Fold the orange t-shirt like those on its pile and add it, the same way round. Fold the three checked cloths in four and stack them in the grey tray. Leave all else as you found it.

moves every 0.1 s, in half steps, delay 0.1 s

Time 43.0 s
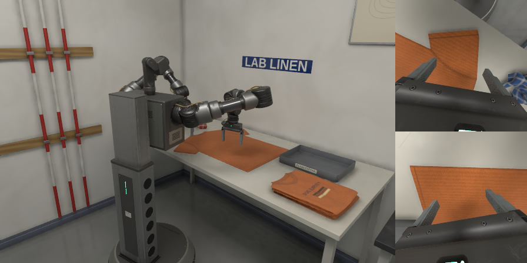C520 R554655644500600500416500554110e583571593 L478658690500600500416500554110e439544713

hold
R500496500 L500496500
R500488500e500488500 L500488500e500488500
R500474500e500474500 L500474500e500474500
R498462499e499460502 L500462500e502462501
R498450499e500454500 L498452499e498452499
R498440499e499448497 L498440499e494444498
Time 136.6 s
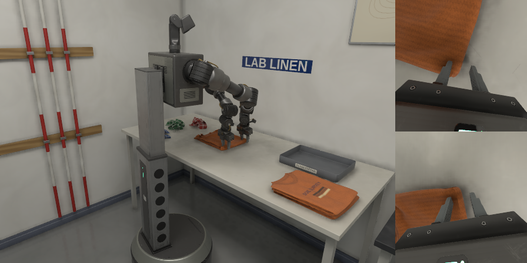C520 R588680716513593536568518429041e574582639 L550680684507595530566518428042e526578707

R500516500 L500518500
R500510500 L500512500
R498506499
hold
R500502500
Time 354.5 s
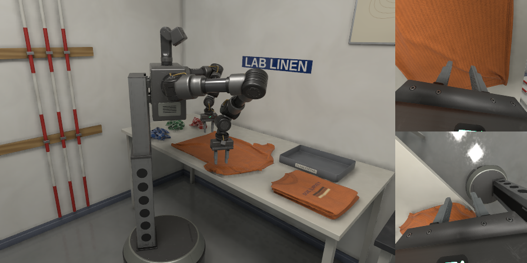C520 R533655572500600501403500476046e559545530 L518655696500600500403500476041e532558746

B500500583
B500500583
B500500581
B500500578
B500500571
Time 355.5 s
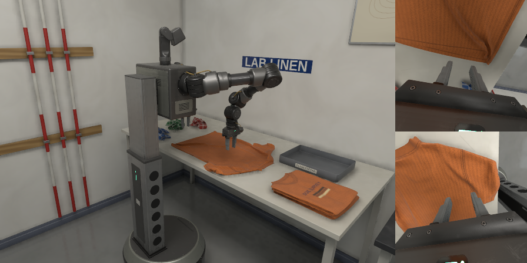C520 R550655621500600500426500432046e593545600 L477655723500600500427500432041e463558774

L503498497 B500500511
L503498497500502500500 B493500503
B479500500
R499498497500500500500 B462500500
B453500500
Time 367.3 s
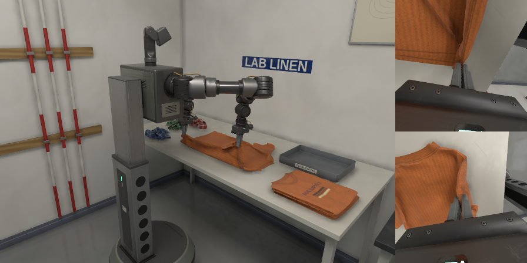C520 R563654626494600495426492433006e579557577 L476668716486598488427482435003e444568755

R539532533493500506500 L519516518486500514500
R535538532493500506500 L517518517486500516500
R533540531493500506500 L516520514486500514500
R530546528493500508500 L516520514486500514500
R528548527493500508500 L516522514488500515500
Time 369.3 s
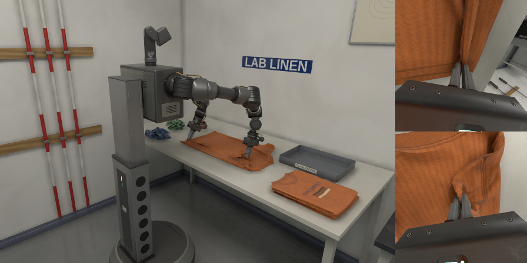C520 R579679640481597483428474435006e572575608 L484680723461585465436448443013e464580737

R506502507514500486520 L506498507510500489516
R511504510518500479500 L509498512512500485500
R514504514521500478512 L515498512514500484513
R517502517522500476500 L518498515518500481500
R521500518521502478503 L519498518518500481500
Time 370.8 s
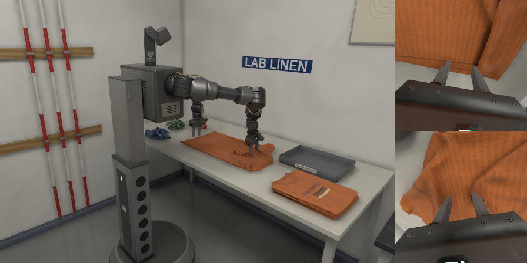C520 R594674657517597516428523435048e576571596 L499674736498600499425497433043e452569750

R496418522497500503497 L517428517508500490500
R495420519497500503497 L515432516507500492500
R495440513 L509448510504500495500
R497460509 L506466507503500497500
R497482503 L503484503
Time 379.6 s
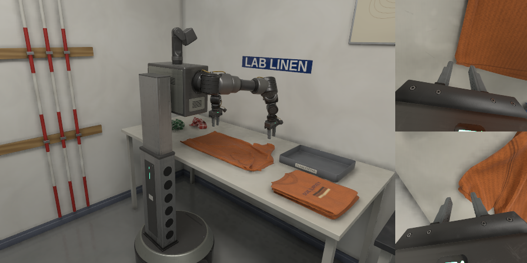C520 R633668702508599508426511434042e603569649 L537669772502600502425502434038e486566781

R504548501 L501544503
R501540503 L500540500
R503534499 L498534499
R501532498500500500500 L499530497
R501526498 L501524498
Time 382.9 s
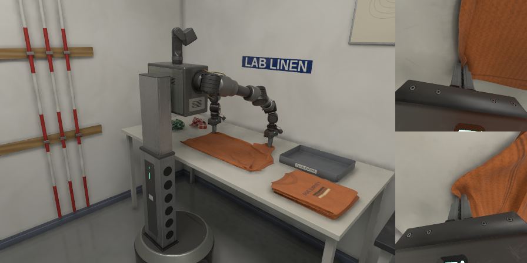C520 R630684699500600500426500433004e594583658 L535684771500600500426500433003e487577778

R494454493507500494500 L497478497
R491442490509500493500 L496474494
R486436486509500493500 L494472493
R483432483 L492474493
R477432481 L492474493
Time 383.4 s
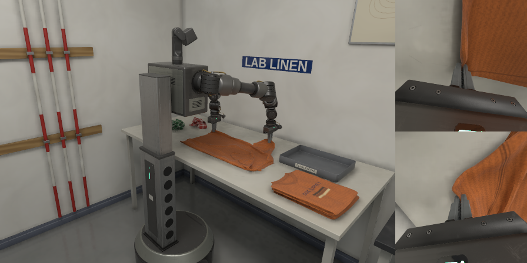C520 R628672697507600506426509434004e605570642 L534678770500600500426500433003e485572780

R473436475 L489478490
R468438471e520452458 L488478491
R465442468e517452459 L485480488
R464446465 L486480486
R462452463 L484482486501500498500
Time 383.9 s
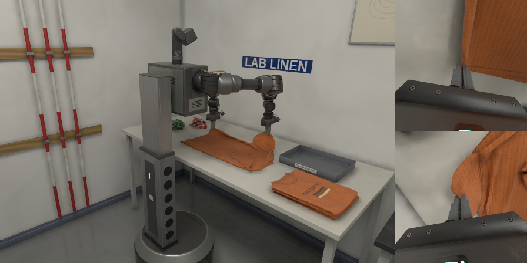C520 R622658692507600506426510434004e609561634 L532674768500600500426500433003e484569782

R461454462 L484482486503500497500
R455458460 L482482485504500495500
R452458457 L481482482507500494500
R451464454 L479484482507500494500
R450470452 L478486479507500494500
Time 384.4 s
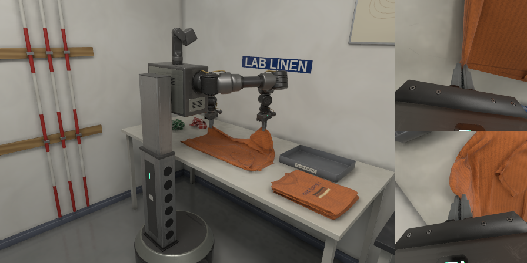C520 R612647683507600507426509434004e611554623 L528669764503600503426504433003e480566785

R449480454 L478490479507500494500
R449488454500500500500 L480494480507500492500
R451500454e502498471 L481502482508500490500
R451512454501500498500e503500475 L482506485510500489500
R451524454503500497500e502512477 L482510485511500487500
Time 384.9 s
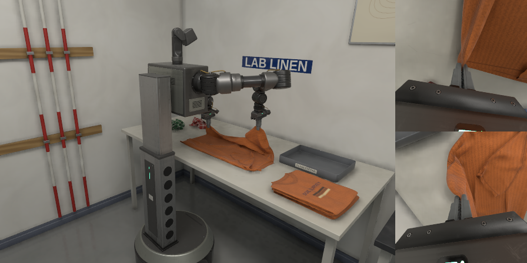C520 R599643671507600507426510434004e612552613 L522668759510599509426514434003e476566787

R451530454 L484510486511500487500
R451538452503500497500 L482516485511500487500
R452538457 L484514486513500488500
R455542460503500497500 L484514486513500488500
R458542463504500495500 L484514486513500488500
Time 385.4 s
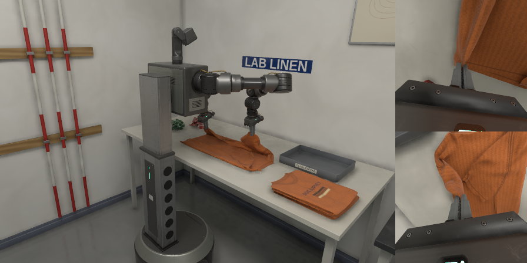C520 R588651660510599509426513434004e612559609 L518671756521596519429528436003e476570786

R461546462507500494500 L486516486511500487500
R462548465507500494500 L488518487511500487500
R464554465507500492500 L488518487511500487500
R467556469507500492500 L487518489513500488500
R470558472507500492500 L489520490513500488500
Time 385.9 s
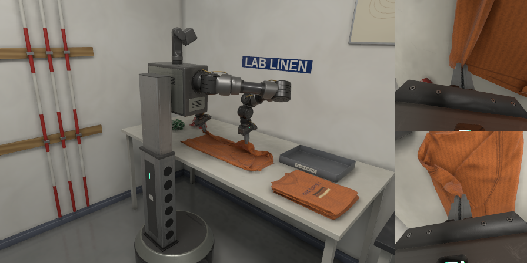C520 R579661653514598513427519435004e612568608 L515674753529592526432539438003e477576785

R475560476507500494500e488558487 L490520492511500487500
R479556482507500494500 L492520493510500489500e495546490
R485550488506500496500 L493518495508500490500e486544493
R489538490503500497500 L495514496507500492500e489536494
R494524493 L499508497
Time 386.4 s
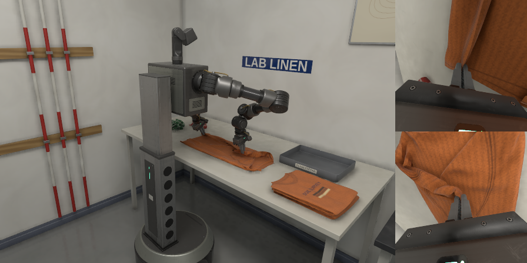C520 R573676648520596518428527436004e609583603 L513679751538586534436551443003e477587782

R499512497 L499504497
R501504498501500498500
R500500500
hold
hold
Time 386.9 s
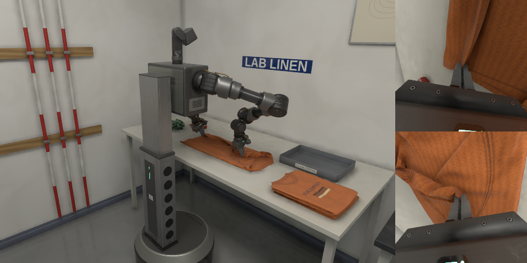C520 R573678647521596518428528436004e608585602 L513680751539585535437553443003e477588781

R498500499499500502510 L500500500499500502510
R498500499499500504511 L498498499497500503512
R497502497496500505500 L497498497493500506500
R496502494493500506515 L494498493490500511522
R491502490490500509500 L489498490486500514500
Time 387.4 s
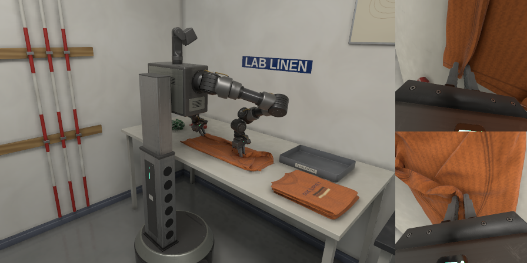C520 R573678647519597517428526436015e608585602 L513680751538586534436551442015e476587782

R488502485490500511513 L485498488485500518513
R483502481489500513500 L482498485482500519500
R480502478489500513504 L482498480482500519504
R472500471487500512500 L473500475479500522500
R466500464487500512504 L467502469478500524504
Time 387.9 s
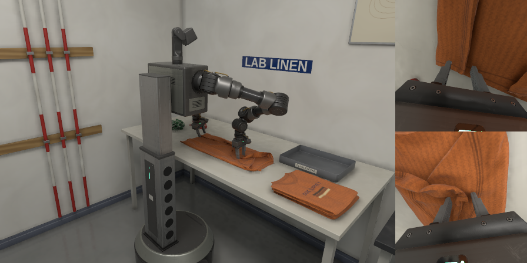C520 R570679643510599510426514434046e609583603 L509679748525594523430534437046e475583784

R468500465487500512500 L466502471476500525500
R475498470489498513500 L470500472477498523500
R490492479493492508500 L479492482484492515500
R505482487497486501500 L485484488491486507495
R520466492501482498500 L489472496497482503500
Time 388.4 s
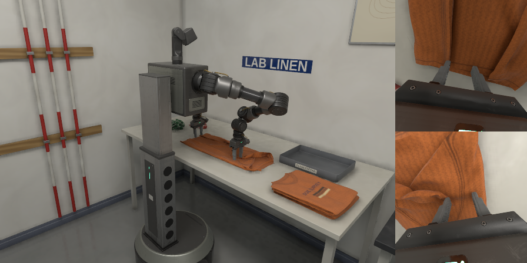C520 R564678636501600501428501431050e609582603 L502679741507600506428509431050e474580786

R528450493503480497497 L490460498497480501494
R538434495503480497500 L489446500497480501500
R546426498501480496500 L491438501497480501500
R551424501501482496500e508428460 L490438503497482501500
R549430505501484496500e505434463 L492442504497484501497
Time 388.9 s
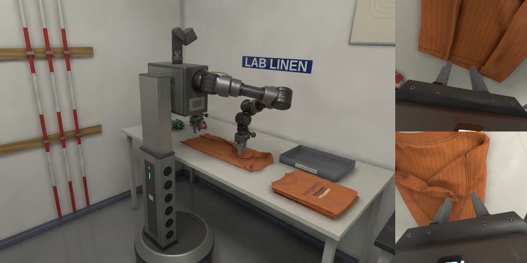C520 R572664635503600503439504421047e611569594 L500668741505600504440507420043e473571788

R539446504501488498500e500448470 L494456504497490501500
R526464503 L497470501499494502500
R515482501500498500500 L497486501
hold
R502500501
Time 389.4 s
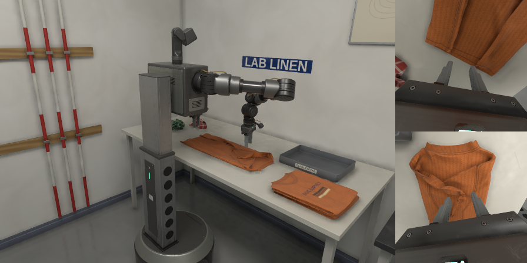C520 R579654635504600504445505417047e610561589 L499660742504600504445505417040e473565789

hold
L500500500
R501502504500502500500
R501502509500506500500
R506506519500512500500
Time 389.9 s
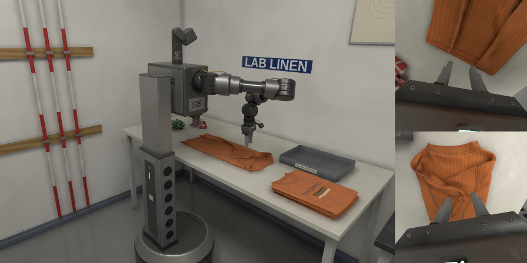C520 R579655636504600504445505417047e611561589 L499660742504600504445505417040e473565789

R509512533499522502500
R513518547499530502504
R514524554501538503500
R514530556501542503507
R514534556501544503500
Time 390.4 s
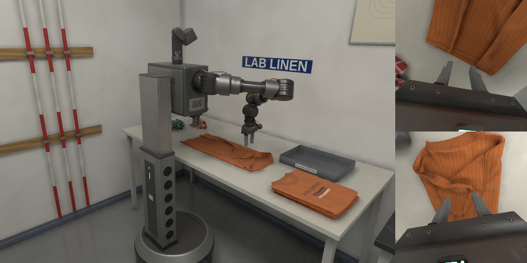C520 R582659645503600503428504431054e612563598 L499660742504600504445505417040e473565789

R512536555501542503500
R512540554499540502500
R512546554499534502504
R512554555499526502500
R509558550499522502500e492534552
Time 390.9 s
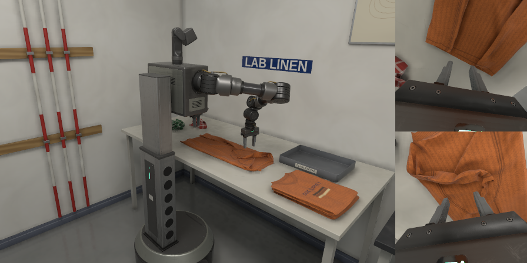C520 R585668658502600502410502457058e612569610 L499660742504600504445505417040e473565789

R508558541497520503500
R509550522497516501500
R508538503499510502500
R509526482500504500503
R513516471
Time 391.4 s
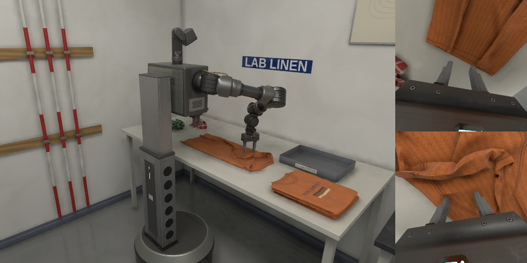C520 R587680664500600500405500469058e610577619 L499660742504600504445505417040e473565789

R516508463
R518502462499500497497
R520500458497500497500
R520500456497500497500
R520500452497500497500
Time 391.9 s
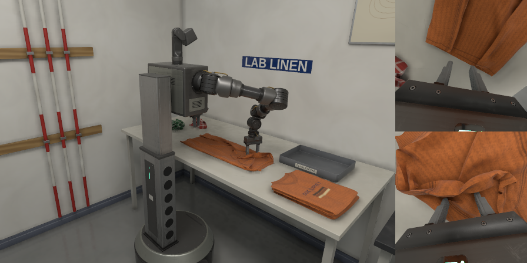C520 R591682655502600498405501469058e610578611 L499660742504600504445505417040e473565789

R520500450497500497500
R521500448497500497500
R522500451497500497500e500488466
R520500452497500497500
R518500456497500497503
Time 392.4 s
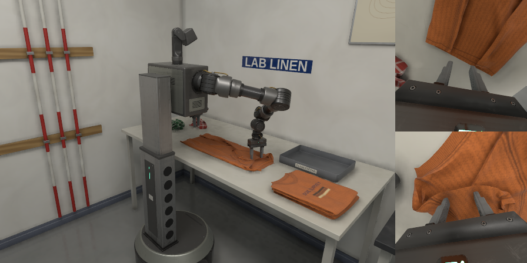C520 R596682644504600496405503469058e610576601 L499660742504600504445505417040e473565789

R516500457497500497500
R516498457496498499500
R513482460496494499497
R511454464498490499500
R508434473500484500492
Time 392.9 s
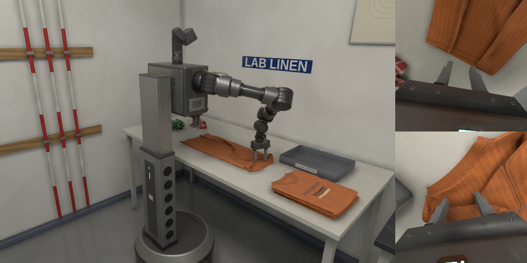C520 R599678633506600494406503466055e610572591 L499660742504600504445505417040e473565789

R504428484502474501500
R498434495504466501500
R494438504504460501500
R492442510506458502495
R489446513506458502500e496468488
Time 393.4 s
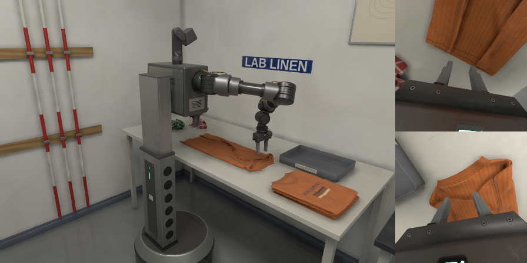C520 R599664631506600498416504445048e609565583 L499660742504600504445505417040e473565789

R486452516505460504500
R482458521504464501500
R482470519504472501500
R486480516502480501500
R490490509501488503497
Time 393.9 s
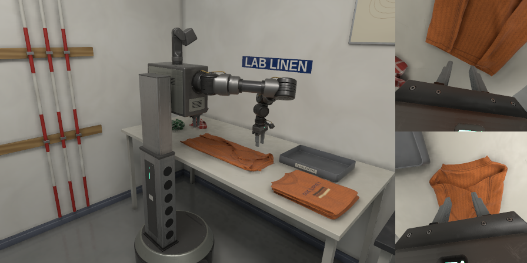C520 R595654636505600503436506423048e609559581 L499660742504600504445505417040e473565789

hold
hold
hold
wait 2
B496500504
B483500517
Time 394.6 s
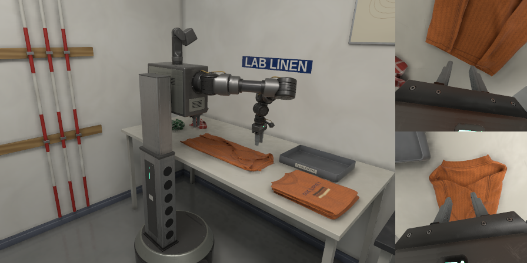C520 R595653636504600504438505421045e609559581 L499660742504600504445505417040e473565789

R498498499 B467499534
R492494499 B454498547
L487496495501498498500 B451498550
B454498545
B469499531
